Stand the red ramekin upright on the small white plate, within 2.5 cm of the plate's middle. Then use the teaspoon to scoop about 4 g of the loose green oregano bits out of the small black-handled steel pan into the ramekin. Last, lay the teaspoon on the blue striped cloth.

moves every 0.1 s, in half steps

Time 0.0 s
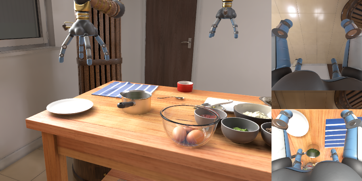C516 R441542527500600500593500537195t500390679i609500679m500609679r391500679e472479627 L654518650500600500407500463195t500610679i610500679m500390679r390500679e555448617

R497498503 L496498501
L496496501
hold
Re500502492 Le503504500
hold
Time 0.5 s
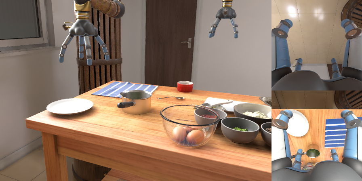C516 R441542527500600500593500537195t500390679i609500679m500609679r391500679e472479627 L654518650500600500407500463195t500610679i610500679m500390679r390500679e555448617

R497498500e503508492 Le503508500
Re503510492 Le504510499
Re503512492 Le504512499
Re504510490 Le504512499
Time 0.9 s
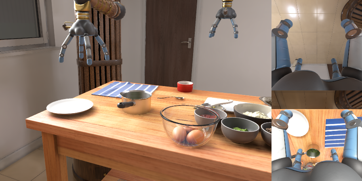C516 R441542527500600500593500537195t500390679i609500679m500609679r391500679e473482626 L654518650500600500407500463195t500610679i610500679m500390679r390500679e555450617

R496498501e504514490 L497496503e504514499
Re504516490 Le504514499
Re504516490 Le504516499
Re506518489 Le504518499
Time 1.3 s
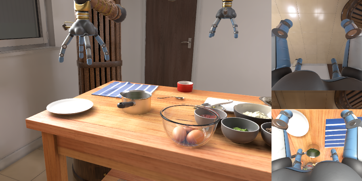C516 R441542527500600500593500537195t500390679i609500679m500609679r391500679e474486625 L654518650500600500407500463195t500610679i610500679m500390679r390500679e556453616

Re506518489 Le506518497
Re507520487 Le506518497
Re507520487 Le506518497
Re506522486 Le507522499
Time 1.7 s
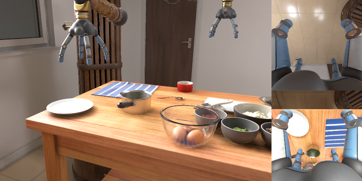C516 R441542527500600500593500537195t500390679i609500679m500609679r391500679e476491624 L654518650500600500407500463195t500610679i610500679m500390679r390500679e556457615

Re506522486 Le507522499
Re506522486 Le507522499
Re506522486 Le507520499
Re506522486 Le507520499
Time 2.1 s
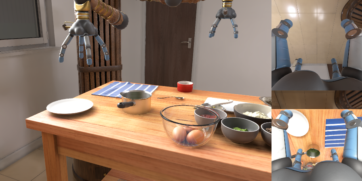C516 R441542527500600500593500537195t500390679i609500679m500609679r391500679e477496622 L654518650500600500407500463195t500610679i610500679m500390679r390500679e557462615

Re504522484 Le506522500
Re504520484 Le506522500
Re504520484 Le507520501
Re503522486 L497496500e507520501
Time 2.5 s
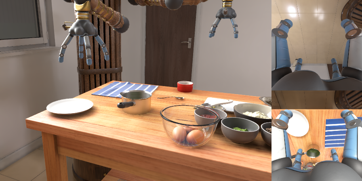C516 R441542527500600500593500537195t500390679i609500679m500609679r391500679e479501619 L654518650500600500407500463195t500610679i610500679m500390679r390500679e558466614

Re503520486 Le507520501
Re504518487 Le507520501
Re503518486 Le507520501
Re503518486 Le507520501
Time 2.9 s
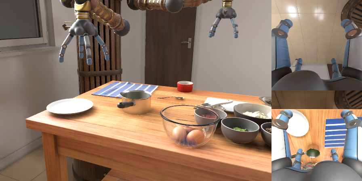C516 R441542527500600500593500537195t500390679i609500679m500609679r391500679e480506617 L654518650500600500407500463195t500610679i610500679m500390679r390500679e559470614

Re503518486 Le507520501
Re503518486 Le507518501
Re503518486 Le506518503
Re503516486 Le506520503
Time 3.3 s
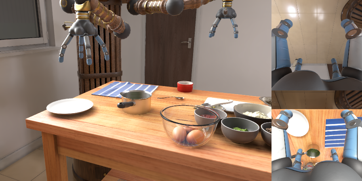C516 R441542527500600500593500537195t500390679i609500679m500609679r391500679e481510615 L654518650500600500407500463195t500610679i610500679m500390679r390500679e560474614

Re504514487 L497498503e507520504
Re506510489 Le507518504
Re506506491 Le506516503
Re504502493 Le504514501
